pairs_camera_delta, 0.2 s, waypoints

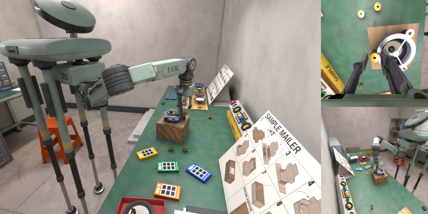R 128 22 892, 1 92 40, -89 -17 42, 34. Base. Camera 533, -2 -92 -40

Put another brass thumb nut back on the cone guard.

position x=+0 y=-7 z=-3 rotation rx=+0.0 ry=-0.2 rz=-0.1 | base forward=+0 left=+0 turn_left=+0.0
